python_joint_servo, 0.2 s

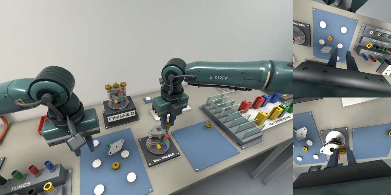R joints 97 26 -100 95 -83 82 -138, 463 -79 123, -1 1 -100, 44 -90 -1, 25. L joints 82 51 -75 130 -89 100 99, 339 172 157, 1 0 -100, -35 94 0, 26. Torso joints 367. Base. Head 0 37. Camera 116 0 505, 80 0 -60, -1 -100 0
right.servo_j([1.694, 0.456, -1.752, 1.656, -1.456, 1.435, -2.417])
right.gripper.move(0.025)
left.servo_j([1.423, 0.887, -1.305, 2.270, -1.554, 1.746, 1.730])
left.gripper.move(0.026)
torso.move(0.367)
base.move(0.000, 0.000, 0.000)
head.move(-0.005, 0.647)

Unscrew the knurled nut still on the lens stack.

right.servo_j([1.681, 0.460, -1.731, 1.660, -1.476, 1.451, -2.820])
right.gripper.move(0.035)
